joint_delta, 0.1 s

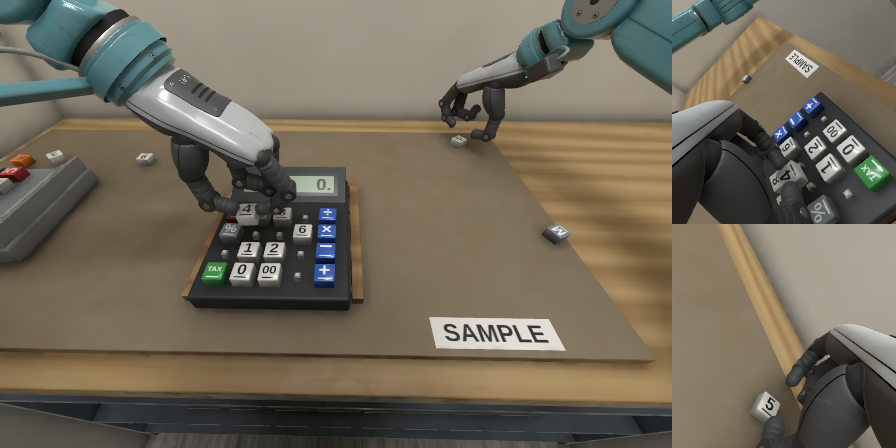R joints 118 23 -79 56 94 -68 -10, 741 -123 893, 0 0 -100, 72 69 0, 21, tips 16 22 107, 17 72 108, 7 44 74. L joints 143 60 -95 124 125 -64 -16, 438 144 933, 0 0 -100, -17 98 0, 7, tips 18 -31 107, 18 -61 108, 7 -44 63. Torso joints 86. Base. Head 11 47. Camera 257 15 1132, 67 13 -73, 19 -98 0

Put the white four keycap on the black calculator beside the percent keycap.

R500500500500500500500501t500500500i500500501m500500500 L483505495512485513494493t499497498i501506497m500500500 B500500500
